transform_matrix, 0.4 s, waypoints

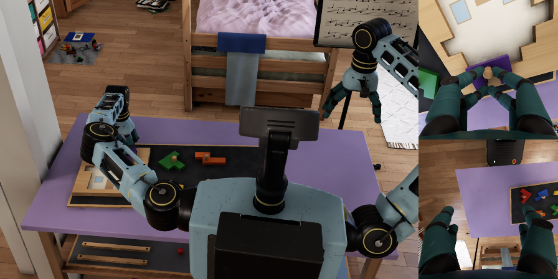R 384 -198 1174, 0 0 -100, 0 100 0, 112, tips 19 -66 131, 19 66 131, -19 66 131, -19 -66 131. L 539 502 824, 0 0 -100, 20 98 0, 9, tips 19 12 130, 19 -13 130, -19 -6 128, -19 6 127. Base. Camera -613 41 1860, 76 10 -64, 15 -99 1
right matrix: -1.000 0.000 -0.002 0.384 0.000 1.000 -0.002 -0.198 0.002 -0.002 -1.000 1.174; gripper: 0.112; thumb: 0.019 -0.066 0.131; index: 0.019 0.066 0.131; middle: -0.019 0.066 0.131; ring: -0.019 -0.066 0.131
left matrix: -0.980 0.199 0.003 0.539 0.199 0.980 0.000 0.502 -0.002 0.001 -1.000 0.824; gripper: 0.009; thumb: 0.019 0.012 0.130; index: 0.019 -0.013 0.130; middle: -0.019 -0.006 0.128; ring: -0.019 0.006 0.127
base: 0.000 0.000 0.000

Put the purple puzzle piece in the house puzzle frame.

left matrix: -0.980 0.199 -0.030 0.539 0.198 0.980 0.014 0.502 0.032 0.007 -0.999 0.821; gripper: 0.000; thumb: 0.019 0.000 0.125; index: 0.019 0.006 0.121; middle: -0.019 0.004 0.123; ring: -0.019 -0.005 0.122
